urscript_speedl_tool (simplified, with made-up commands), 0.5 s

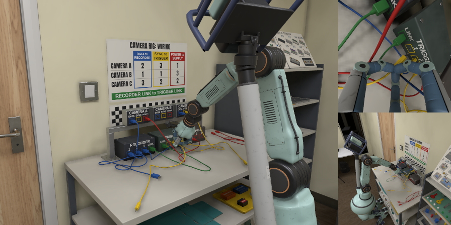R 39 396 1190, -34 82 47, 46 -29 84, 1, tips 0 -9 133, 6 4 130, -7 6 134. Base. Camera 1296, 0 20 98, 100 0 0

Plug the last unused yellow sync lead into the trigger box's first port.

speedl(in_tool([0.003, 0.001, 0.028, 0.00, 0.00, 0.00]), a=5)
rq_move(255)
set_thumb([0.000, -0.002, 0.002])
set_index([0.002, 0.001, 0.004])
set_middle([-0.004, 0.002, 0.004])
set_base([0.000, 0.000, 0.000])
